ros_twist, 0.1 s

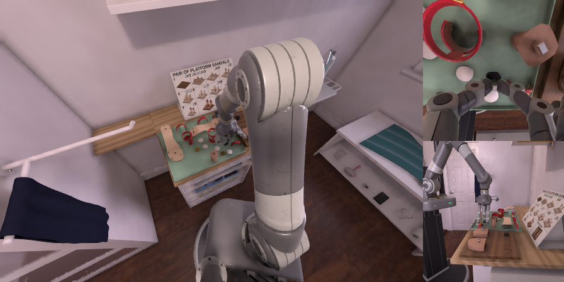R 505 161 61, 4 -6 -100, 57 -82 7, 3, tips 0 -13 175, 30 109 169, 0 13 178, -30 108 169. Camera 11 168 757, 56 9 -82, 15 -99 0

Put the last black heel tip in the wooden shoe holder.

twist: {linear: {x: 0.007, y: -0.008, z: 0.014}, angular: {x: 0.00, y: 0.00, z: 0.00}}
gripper: {position: 0.000}
thumb: {thumb_x: 0.000, thumb_y: 0.000, thumb_z: 0.000}
index: {index_x: 0.000, index_y: 0.000, index_z: 0.000}
middle: {middle_x: 0.000, middle_y: 0.000, middle_z: 0.000}
ring: {ring_x: 0.000, ring_y: -0.027, ring_z: 0.015}
